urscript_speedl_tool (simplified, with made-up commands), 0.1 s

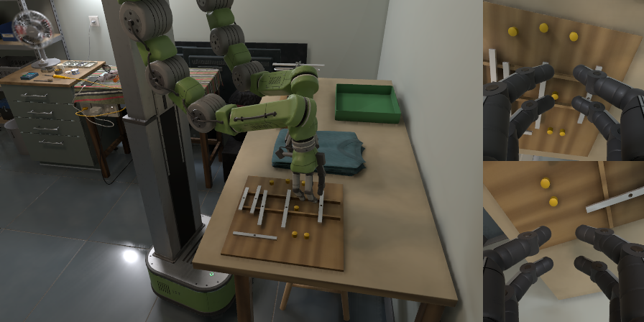R 169 665 842, 16 98 -10, 53 -1 85, 23, tips 18 -19 147, 18 20 147, -18 19 147, -18 -20 146. L 169 664 1059, 0 100 0, 100 0 -5, 18, tips 19 17 146, 18 -17 147, -18 -17 146, -18 17 146. Base. Camera 827, -2 54 84, 100 4 0

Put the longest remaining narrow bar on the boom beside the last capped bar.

right: speedl(in_tool([0.000, 0.000, 0.000, 0.00, 0.00, 0.00]), a=5)
right: rq_move(208)
right: set_thumb([0.000, 0.000, 0.000])
right: set_index([0.000, 0.000, 0.000])
right: set_middle([0.000, 0.000, 0.000])
right: set_ring([0.000, 0.000, 0.000])
left: speedl(in_tool([0.000, 0.000, 0.000, 0.00, 0.00, 0.00]), a=5)
left: rq_move(218)
left: set_thumb([0.000, 0.000, 0.000])
left: set_index([0.000, 0.000, 0.000])
left: set_middle([0.000, 0.000, 0.000])
left: set_ring([0.000, 0.000, 0.000])
set_base([0.046, -0.162, -0.27])
